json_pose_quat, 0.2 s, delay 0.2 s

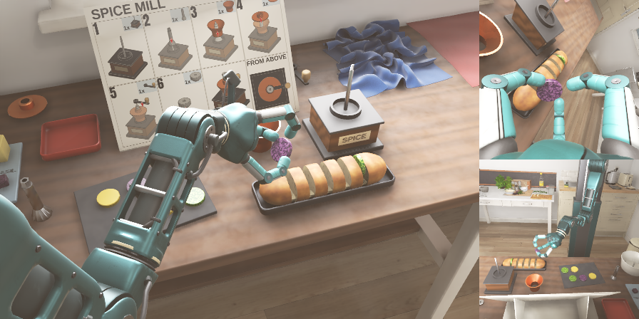R 455 -348 140, 14 -85 -51, -90 -33 29, 41, tips 0 -33 137, 19 11 133, -28 16 139. Base. Camera -111 -169 681, 71 -12 -70, -19 -98 -3
{"arm": {"position": [0.455, -0.348, 0.140], "rotation": [0.381, 0.751, -0.438, 0.316], "gripper": 0.041, "thumb": [0.000, -0.033, 0.137], "index": [0.019, 0.011, 0.133], "middle": [-0.028, 0.016, 0.139]}, "base": [0.000, 0.000, 0.000]}

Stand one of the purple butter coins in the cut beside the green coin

{"arm": {"position": [0.461, -0.439, 0.132], "rotation": [0.448, 0.733, -0.409, 0.308], "gripper": 0.026, "thumb": [0.000, -0.026, 0.134], "middle": [-0.018, 0.009, 0.133]}}
